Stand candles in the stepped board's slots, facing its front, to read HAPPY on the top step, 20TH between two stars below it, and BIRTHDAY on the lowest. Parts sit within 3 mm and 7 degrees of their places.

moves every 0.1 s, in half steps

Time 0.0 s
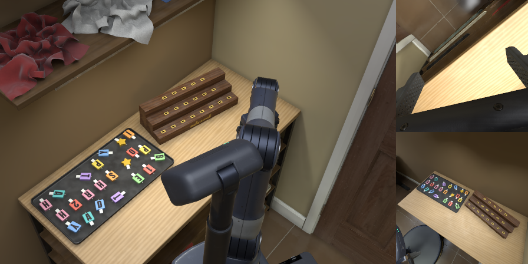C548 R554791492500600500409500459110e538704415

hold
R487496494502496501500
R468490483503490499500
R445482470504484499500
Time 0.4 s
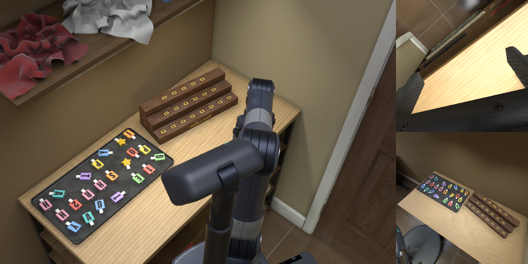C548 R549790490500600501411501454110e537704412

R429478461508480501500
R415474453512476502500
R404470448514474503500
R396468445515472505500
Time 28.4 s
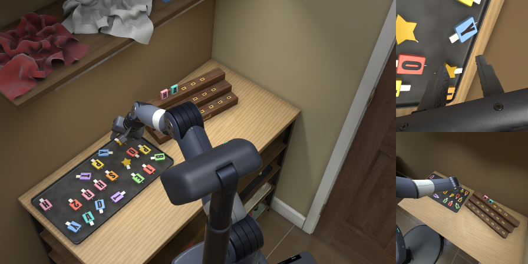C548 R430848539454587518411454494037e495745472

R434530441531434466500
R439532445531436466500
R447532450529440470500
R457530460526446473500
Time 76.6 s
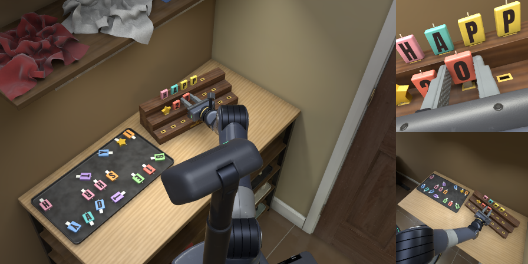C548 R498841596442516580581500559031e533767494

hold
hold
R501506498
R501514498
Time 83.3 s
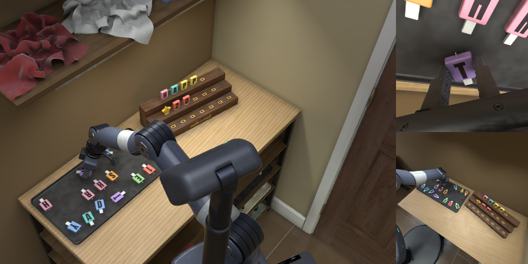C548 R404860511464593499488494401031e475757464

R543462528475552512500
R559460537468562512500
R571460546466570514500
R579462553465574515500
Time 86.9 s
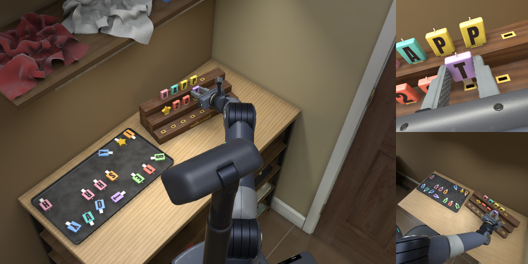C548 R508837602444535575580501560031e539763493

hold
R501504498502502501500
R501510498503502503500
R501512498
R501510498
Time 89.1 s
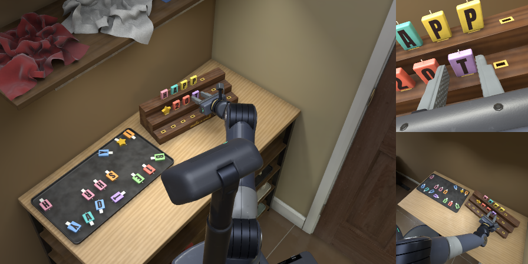C548 R510842599444535575579497561037e539763493

R475488445505474461500
R455492429506464453500
R438496415507456449500
R426500407509450448500
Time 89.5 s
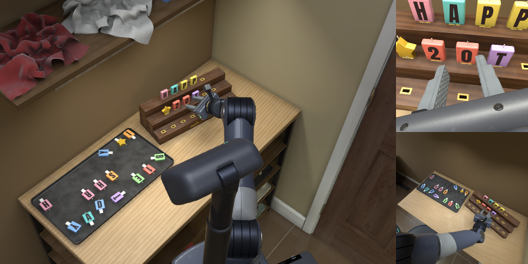C548 R501840584441551562556471577037e535751487

R421504405511446451500
R420506407512444453500
R418508408514442454500
R418510408517442457500
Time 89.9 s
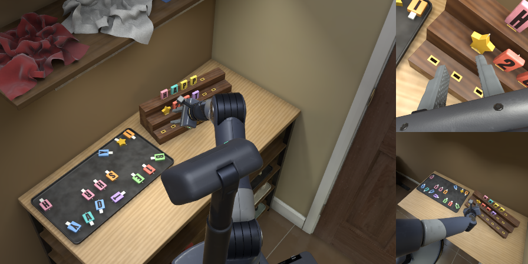C548 R483841565441568543507451587037e526741481

R419510411518442460500
R420510413518440462500
R419512415519438462500
R423512418521438465500
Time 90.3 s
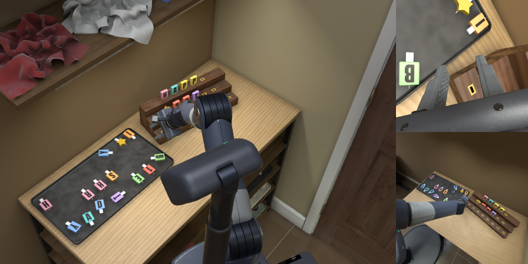C548 R465844546447580528454446570037e514736474

R423514416522436467500
R424514419523436470500
R424514421523436470500
R424516421525434471500
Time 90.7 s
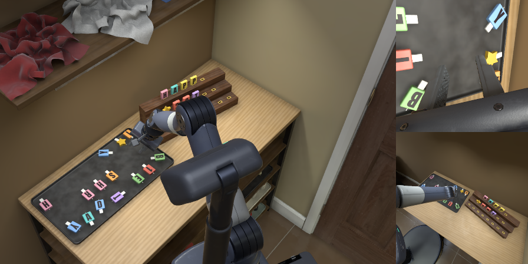C548 R448847529457588519417453529037e502735467

R427518424526434473500
R428520426526434475500
R428522426527432476500
R429522429527430476500
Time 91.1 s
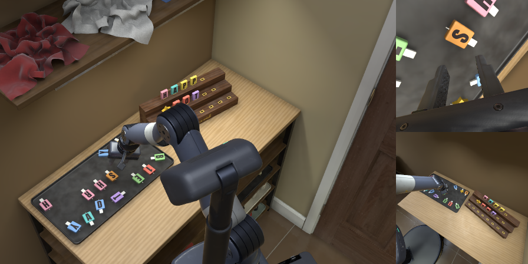C548 R432852513466593517408471475037e490736459

R437524436527436478500
R450524449524444481500
R464524462520452484500
R477520475515464486500
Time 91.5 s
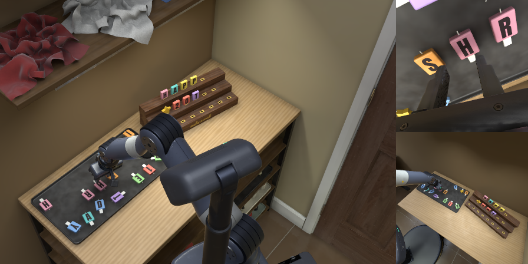C548 R420858502473594521425493434037e480740453

R490516486511478491500
R498508495506486496500
R501504498
hold
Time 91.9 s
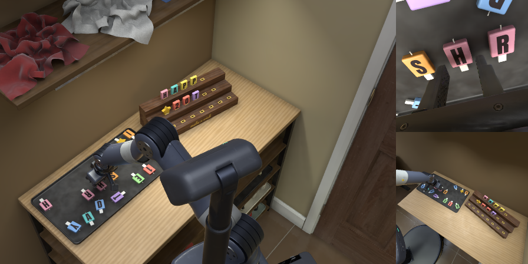C548 R418860500475594522434500425037e477742453

hold
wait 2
R504498499
R506498500
hold
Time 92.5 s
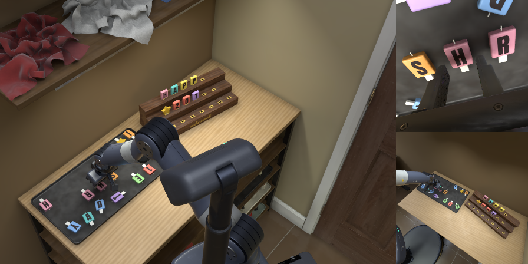C548 R418861500475594522434500425037e477742453

hold
hold
R504508501
R506520500501502498500
R504526499
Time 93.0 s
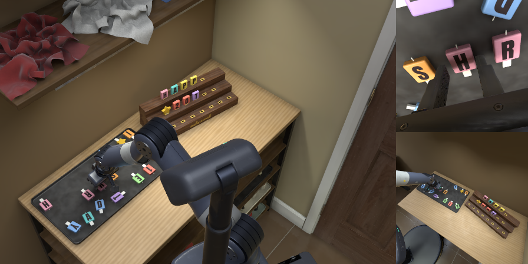C548 R419864500476594523433501426037e476743453

R503520499
R503512499
R502504501502500501496
hold
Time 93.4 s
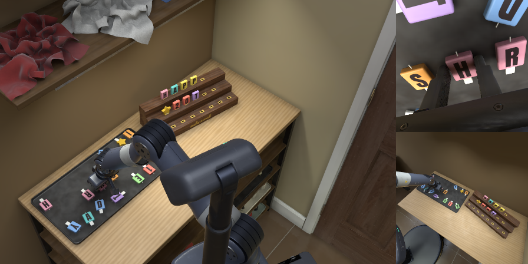C548 R419866500476594523433501426033e475745454

R503498499500500500496
hold
R503498499500500500496
hold
R503496499
R503484499
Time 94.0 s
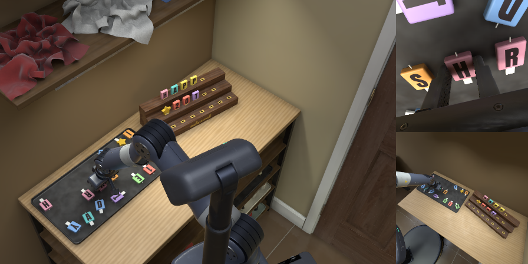C548 R419866500476594523433501426031e475745454

R504470501499502502500
R509460505495514507500
R517458512490526511500
R533454528484540516500
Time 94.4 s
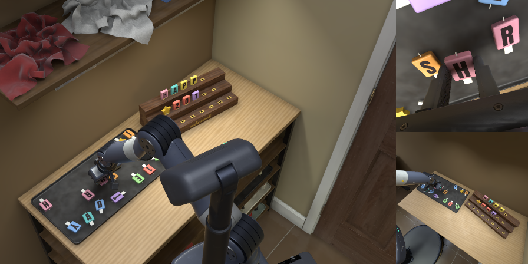C548 R421858502473594522424493436031e479740453

R548452544480554521500
R563454558478562522500
R570458567475566523500
R576464573474568525500
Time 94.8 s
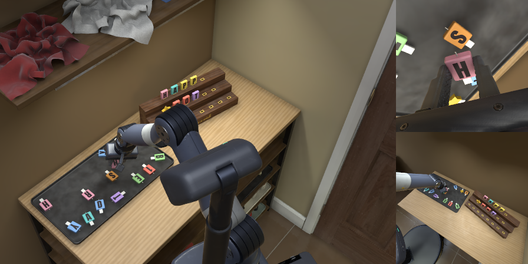C548 R434848515467592520406471481031e490734458

R580468574477568524500
R581470577479566524500
R581474577478566526500
R581478579478564528500
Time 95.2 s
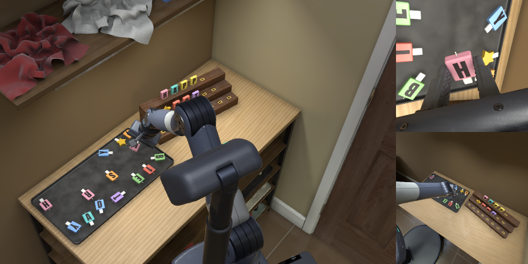C548 R452843532460589523417454533031e503732464

R581478579479562529500
R582480581481562530500
R584480582483562530500
R584482582483560532500
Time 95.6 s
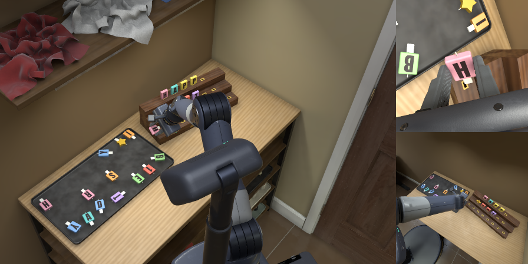C548 R470839550453582531454447571031e515733471

R584484582484558535500
R584486586485558537500
R584488586487556538500
R582488588486554540500
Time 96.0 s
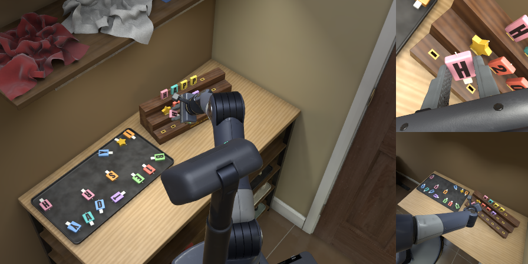C548 R488836569447572544504451587031e526738478

R584488588487554542500
R581490589491550544500
R582492592493548546500
R580496593494548549500
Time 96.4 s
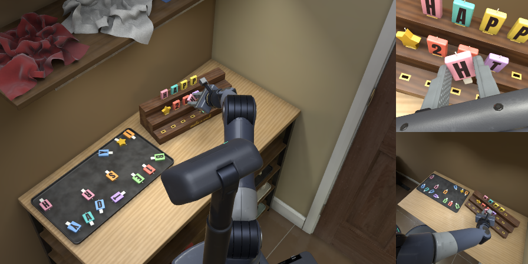C548 R506835589444558560551467580031e536748486

R574500591494544549500
R559502580497536546500
R544506568498530542500
R527508552500522536500
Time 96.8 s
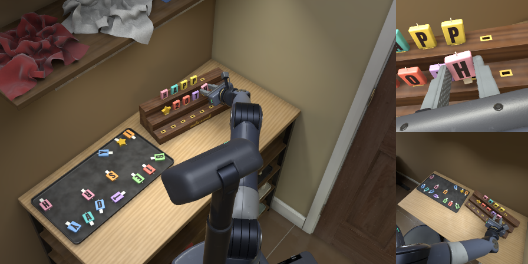C548 R518836605445541572577491564031e543763493

R511508536501514528500
R502506520500508517500
R497504508499504508500
hold
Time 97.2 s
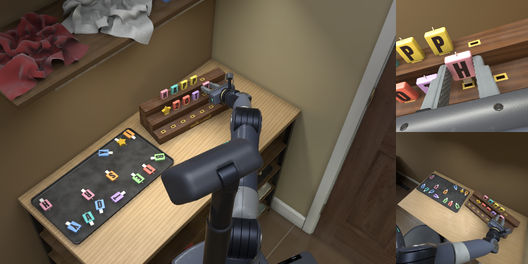C548 R519838610444535576581501559031e544770495

hold
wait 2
R499498497
R497498497
hold
